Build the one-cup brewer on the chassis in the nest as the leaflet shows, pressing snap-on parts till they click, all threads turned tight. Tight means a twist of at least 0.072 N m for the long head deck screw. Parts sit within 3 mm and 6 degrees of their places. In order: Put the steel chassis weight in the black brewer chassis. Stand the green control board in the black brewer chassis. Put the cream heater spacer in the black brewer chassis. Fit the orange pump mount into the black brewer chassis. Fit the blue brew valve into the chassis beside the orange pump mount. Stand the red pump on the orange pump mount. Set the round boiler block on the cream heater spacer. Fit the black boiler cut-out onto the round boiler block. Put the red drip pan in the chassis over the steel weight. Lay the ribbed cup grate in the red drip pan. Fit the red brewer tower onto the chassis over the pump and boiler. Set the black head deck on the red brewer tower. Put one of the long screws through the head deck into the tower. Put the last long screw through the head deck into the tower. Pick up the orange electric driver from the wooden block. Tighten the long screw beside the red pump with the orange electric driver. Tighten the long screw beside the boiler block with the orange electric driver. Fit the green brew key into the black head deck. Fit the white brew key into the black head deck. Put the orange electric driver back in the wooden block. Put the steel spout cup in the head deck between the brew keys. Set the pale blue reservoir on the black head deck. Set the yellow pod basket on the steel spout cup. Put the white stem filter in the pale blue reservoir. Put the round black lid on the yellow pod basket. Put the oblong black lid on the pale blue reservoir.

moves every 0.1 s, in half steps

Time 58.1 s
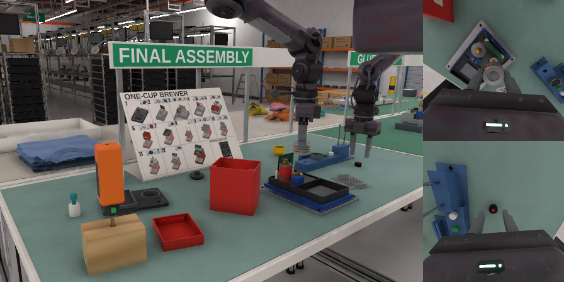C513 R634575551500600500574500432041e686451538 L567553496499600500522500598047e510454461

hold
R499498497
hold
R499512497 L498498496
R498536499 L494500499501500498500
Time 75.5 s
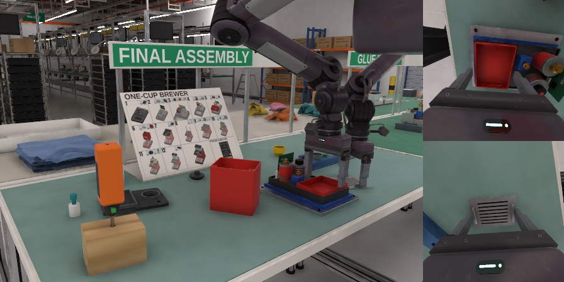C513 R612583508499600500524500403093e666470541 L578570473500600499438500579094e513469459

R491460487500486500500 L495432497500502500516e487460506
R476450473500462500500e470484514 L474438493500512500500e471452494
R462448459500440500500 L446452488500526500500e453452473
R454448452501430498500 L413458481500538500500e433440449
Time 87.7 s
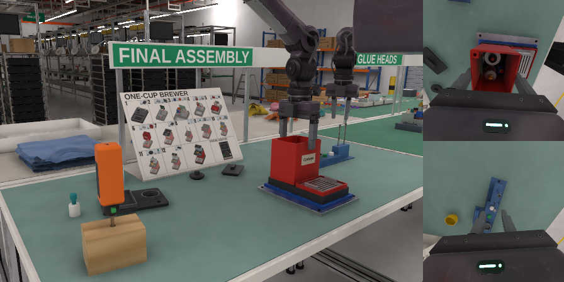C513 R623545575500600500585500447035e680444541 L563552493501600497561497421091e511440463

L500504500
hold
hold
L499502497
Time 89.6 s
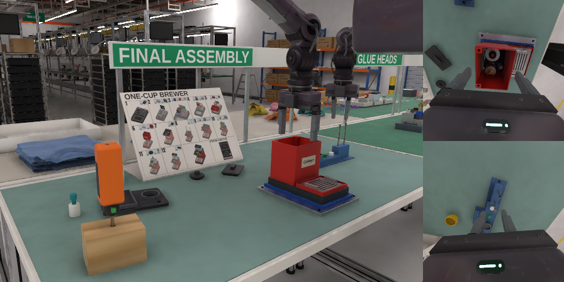C513 R623545575500600500585500447035e680444541 L562543492501600501563500422100e508436460

L439472481500480500500
L408488473499472502500e450480440
L390492469499466502500
L383504469500464500500
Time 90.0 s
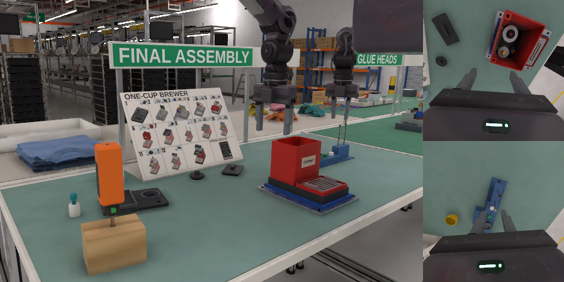C513 R622545575500600500585500447035e680444541 L541541486500600501579500438075e497431446

L385520468500464500500
L389528470500464500500e458532420
Re492494505 L390534469500464500500e464542421
L388536468500464500500e472544424
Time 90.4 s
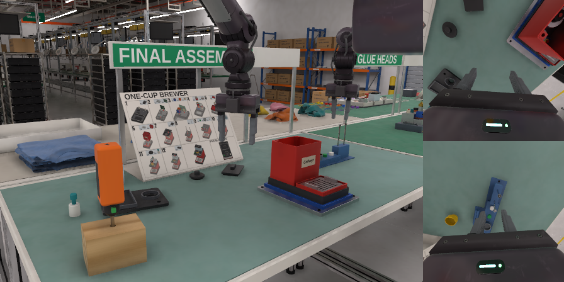C513 R623545575500600500585500447035e680444541 L516548480501600500593500462075e487436427

L387536469500466500500e480534433
L388536468500466500500e490526451
Re492504505 L389536470500464500500e493532455
L390536469500464500500e496536462
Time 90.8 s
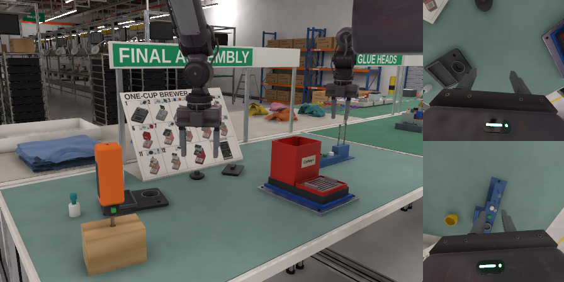C513 R622545575500600500585500447035e680443541 L491556473501600500599499489075e484443413

L390534469501464503500
L389534470501466503500
L389534470500466500500
L390536471500464500500
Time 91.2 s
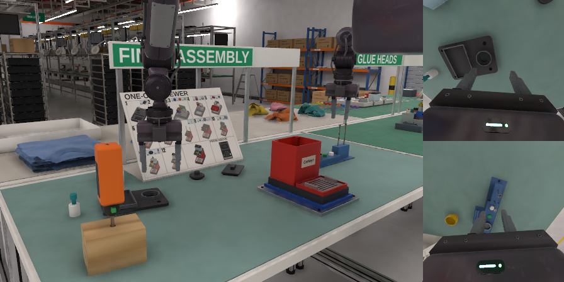C513 R622545575500600500585500447035e680443541 L469563467501600500599499513075e483449409

L392536473502464501500
L395536472502466501500
L403534474499470502500
L441528484499482502500
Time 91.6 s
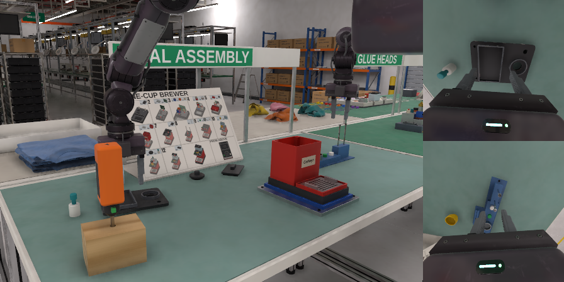C513 R622545575500600500585500447035e680443541 L444572461501600500592499539075e485457416

L481520493
L499510497
hold
hold
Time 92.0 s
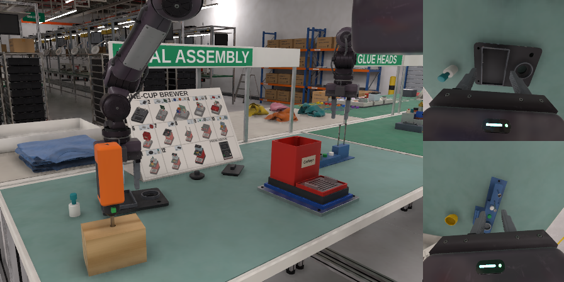C513 R622545575500600500585500447035e680443541 L443575461500600500592500540075e486460418

hold
hold
hold
hold
L504496498
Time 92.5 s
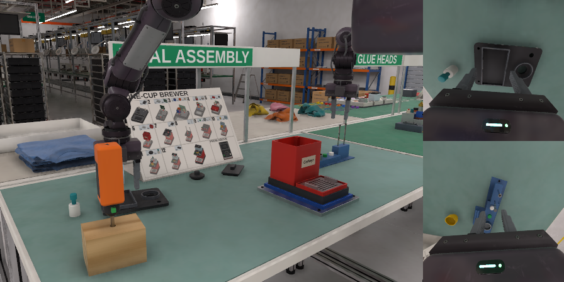C513 R622545575500600500585500447035e680443541 L443575461500600500592500540075e486460418

L504496498500498500500
hold
hold
L503522499500502500500
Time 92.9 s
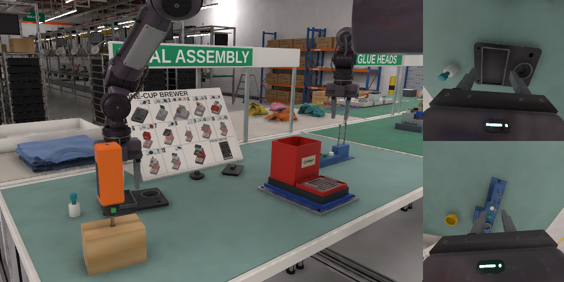C513 R622545575500600500585500447035e680443541 L443575461500600500591500541075e486459418

L503540502
L503534502
L501518498502500501479
hold
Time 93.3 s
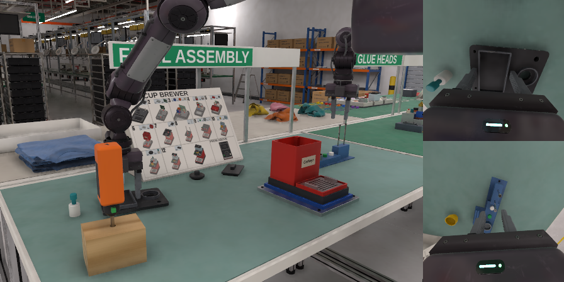C513 R622545575500600500585500447035e680443541 L443582462500600500592500540075e489465422

L502498497
hold
hold
hold
L504494498
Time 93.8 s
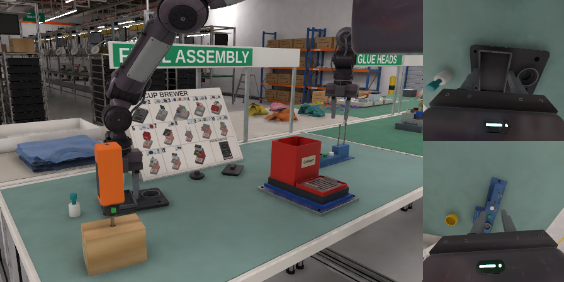C513 R622545575500600500585500447035e680443541 L443582462500600500592500540064e489465422

L510476499500502500500
L525454502500508500500
L564442512500520500500
L599436519500530500500
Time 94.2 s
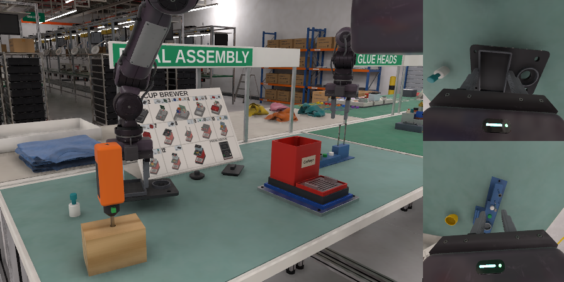C513 R622545575500600500585500447035e680443541 L450574463500600500595500533064e485457415

L613434526500534500500
L616436526499536497500
L616438526499536497500
L615438527500534500500
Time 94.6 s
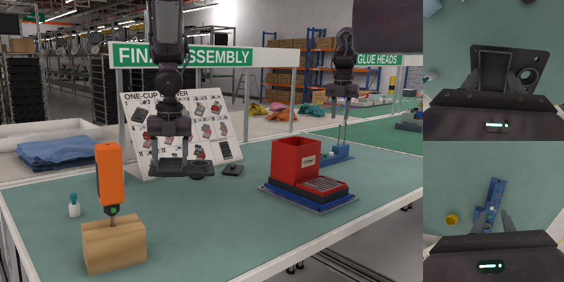C513 R622545575500600500585500447035e680443541 L478558470499600500600501503064e483448408

L614440524500534500500
L614440524499536497500
L614438524499536497500
L616440526498536499500
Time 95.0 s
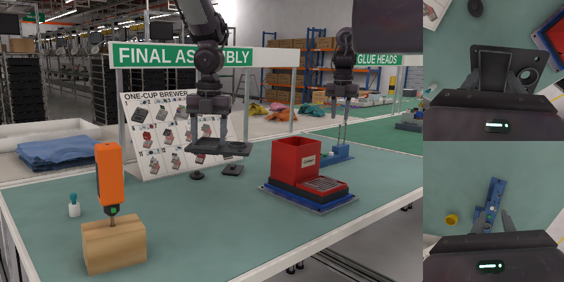C513 R622545575500600500585500447035e680443541 L503545476499600500597501476064e483443411

Re495500504 L618446527500536500500e509474565
L619456525500536500500e514476572
L622472527499538497500e525490589
L627488527499540497500e533500598
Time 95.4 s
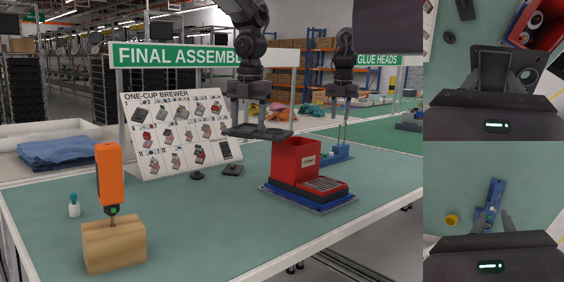C513 R623545575500600500585500447035e680444541 L529537482500600500586500449064e487439426

L628496526500540500500e543502605
L628500526500540500500
L625506526501540498500
L614512524501536498500
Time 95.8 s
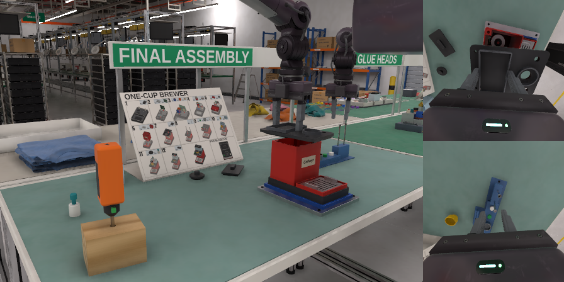C513 R623546575500600500585500447035e680443541 L557538489500600500566501425064e498441450

L571516511500522500500
L525518502
L499510497
L494502494501500498500
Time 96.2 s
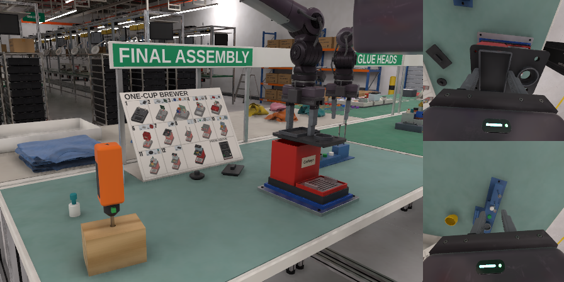C513 R622545575500600500585500447035e680443541 L564542490499600500562501421064e505444457

hold
hold
R507520500500502500500 L503504502
R510540499 L503508507503502499500
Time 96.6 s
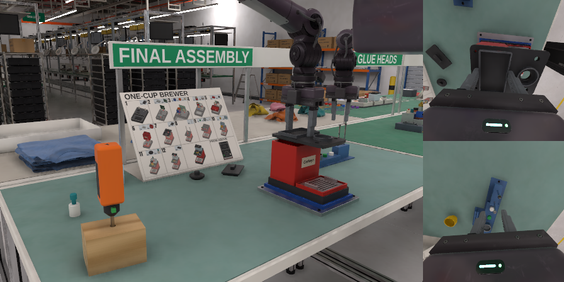C513 R623549575500600500585500447035e680444541 L564543490500600501561501421064e505444457

R507534497502502501500 L501510506
R502518497 L498508499
L497504489
L497500482
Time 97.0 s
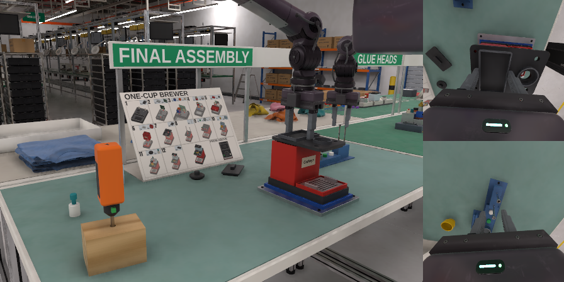C513 R624553575500600500584500446035e679446542 L564544491500600502561501421064e505445457

L497502486497500501500
R499498497 L500504493494500501500
L502502497494500501500
hold
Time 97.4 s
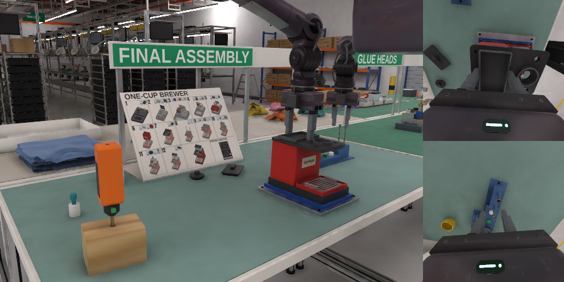C513 R624553576500600500584500446035e679446542 L563545490499600500561501421064e505446458

hold
hold
hold
hold
L501502498
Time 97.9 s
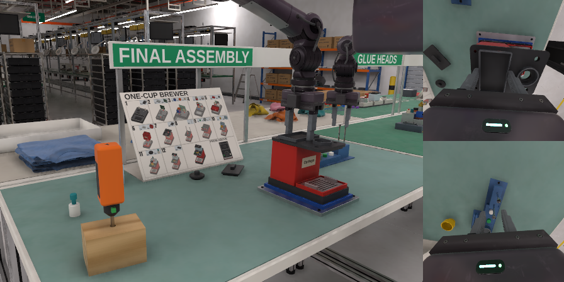C513 R624553575500600500584500446035e679446542 L563545490499600500561501421064e505446458

L502502501
hold
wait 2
L502500497
R499498497500500500465 L502500497500500500511
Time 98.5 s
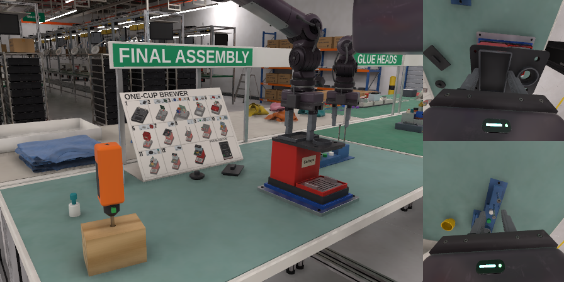C513 R624553575500600500584500446035e679446542 L564545491499600499561500421064e506446458

hold
hold
hold
hold
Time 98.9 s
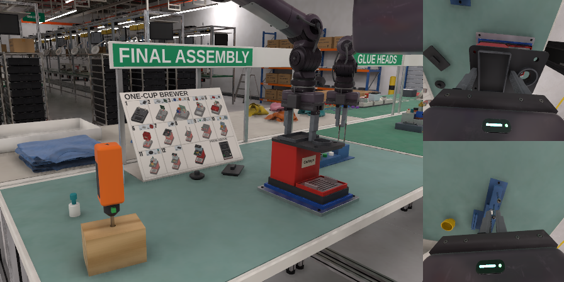C513 R624553575500600500584500446009e679446542 L564545490500600499561500421075e506446458

hold
R500494496 L498494499
R500472496 L498472499
R499446497 L494454494500496500493
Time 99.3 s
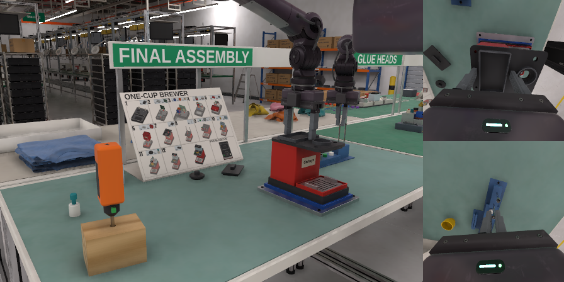C513 R624550575500600500584500446008e680445541 L564543491500600499561500421075e505445458

R499420497 L469460485500482500500
R500404496 L438476475500464500500
R500398496 L408482466501444498500e447458429
R495404492498498499500e502470497 L388482460501432498500
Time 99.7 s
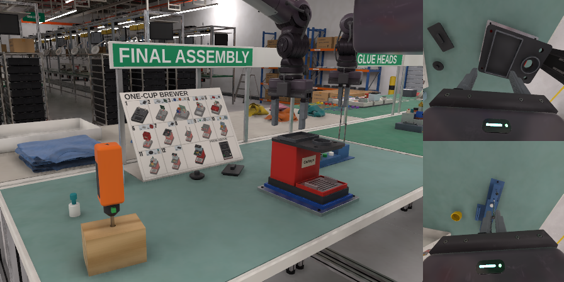C513 R624531575499600501584501446008e685441539 L551536486500600499580500440068e496438447

R476436473498490499500e491468504 L380480458500428500500
R457468452500480500500e480474509 L379482455499426502500
R438480433501472498500e466478517 L381482456499426502500
R426478418500466500500e452468520 L383480457500428500500
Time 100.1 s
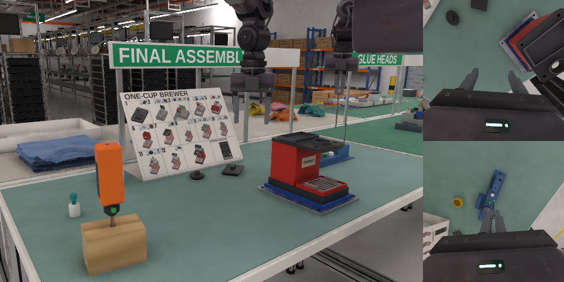C513 R615521566500600501591500458008e682435540 L525532477500600500600500492068e486435422

R420476412500464500500e442458521 L381482456500428500500
R420474410500464500500e432464521 L381482456499428502500
R420476410499464502500e423458518 L381480456499428502500
R420476412499464502500e414454512 L382480459499426502500
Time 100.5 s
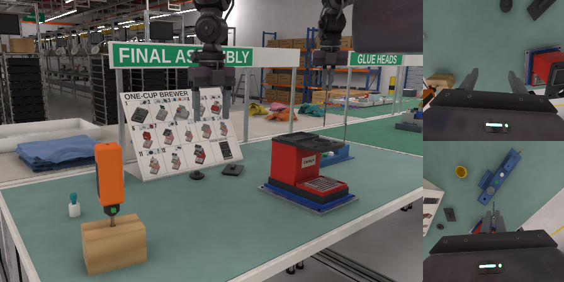C513 R597516547500600501599500485008e668426544 L498528468501600500588499547068e484435400

R422474413500464500500e409462509 L382482459499426502500
R420476412498462499500e402472505 L384482458499428502500e503498462
R420476412497462501500e400474498 L384480458501428503500e504490474
R420476412499464502500e396458485 L383480460501428503500e504492486
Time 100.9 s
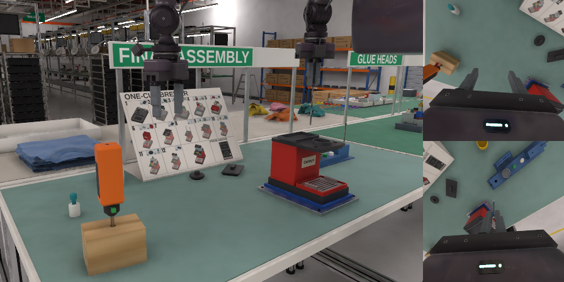C513 R579511528500600500599500514008e647418545 L472524459501600500549500587068e485435390

R422476413499464502500e394456474 L383480460499428502500e503496499
R422478413500464500500e397470469 L384480458500428500500e499498513
R422480413499464502500e399484465 L388482460499428502500
R424486414499464502500e401492459 L401486466499436502500
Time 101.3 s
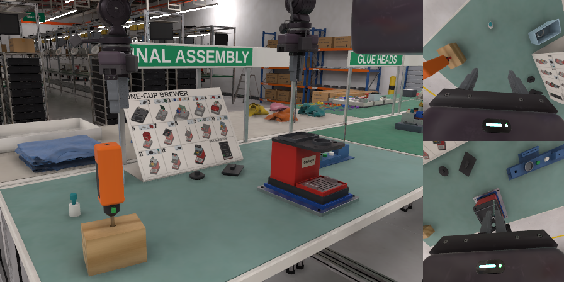C513 R561506508500600500591500541008e624410538 L445521450501600500495500600068e485434391

R424502417499464502500e400498452 L442498480499462502500
R433516423500466500500 L481510493
R461520452499480502500 L501510498
R489520484499494502500 L507502500501500503500
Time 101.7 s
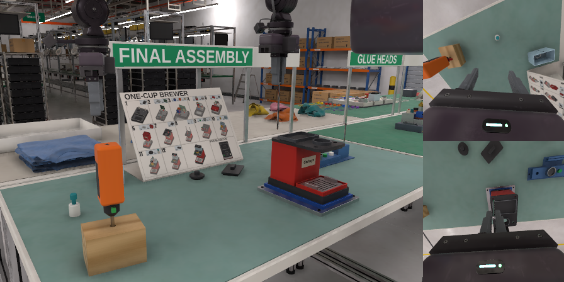C513 R546509492501600500580499561008e606411528 L436522447501600500478501598068e484435394

R504512500
R508502503
hold
hold
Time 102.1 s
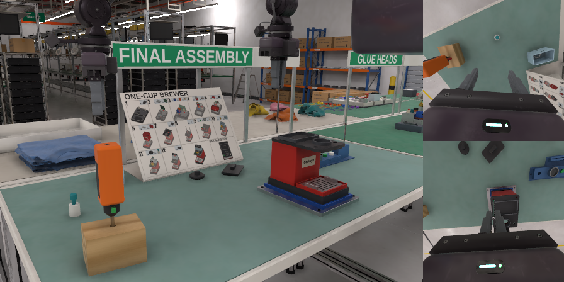C513 R547510493500600500579500561008e606412529 L437522447500600500478500598068e484435393

hold
hold
R506498501
R508500503
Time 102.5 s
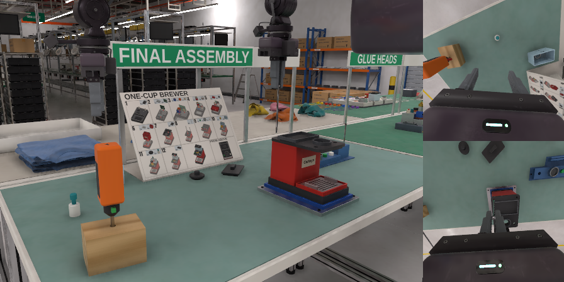C513 R546510493500600500579500561008e606412529 L437522447500600500478500598068e484435393

hold
hold
R503498499
hold
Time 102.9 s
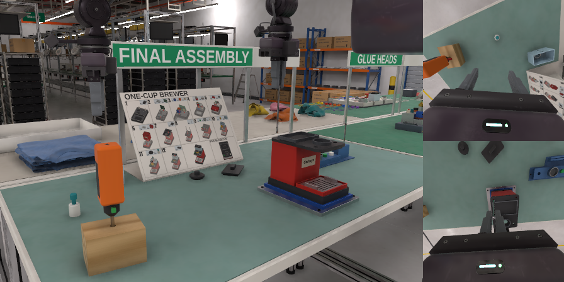C513 R547511493500600500579500561008e606412529 L437522447500600500478500598068e484435393

R504502498502500501500
R502512497502498504500
R502516497
R503514499
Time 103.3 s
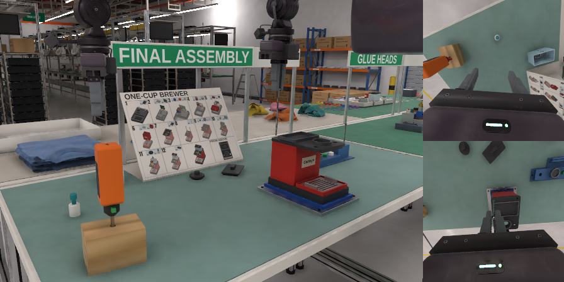C513 R547512492499600501579500561008e605413529 L437522447500600500478500598068e484435393

R503510499
R503508499
R503506499
hold
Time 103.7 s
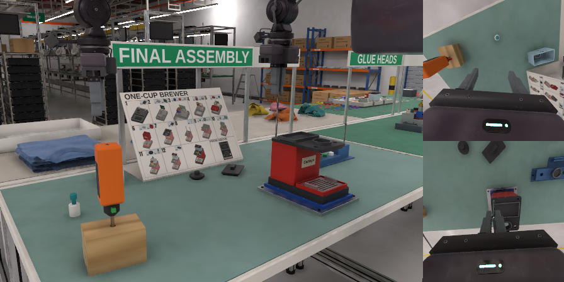C513 R547515492499600501579500561008e605414529 L437522447500600500478500598068e484435393

hold
hold
R504518500
R504540500
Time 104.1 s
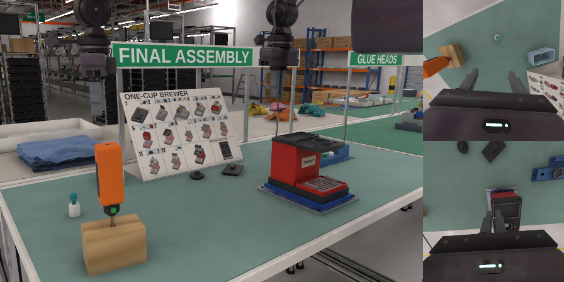C513 R547518492499600501579500561008e604415529 L437522447500600500478500598068e484435393

R503560499 L503498499
R503572499
R503576499
R504572500e479542496
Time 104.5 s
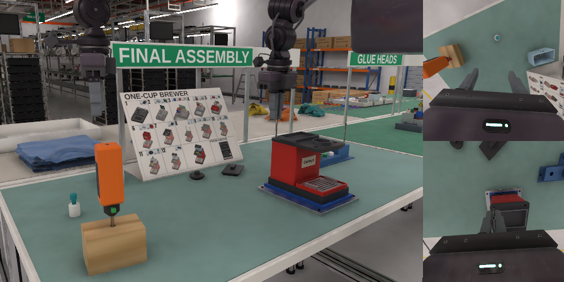C513 R547534492499600501579500561008e600424529 L437522447500600500478500598068e484435393

R504566500e478538491
R503554499
R503536499
R503518499
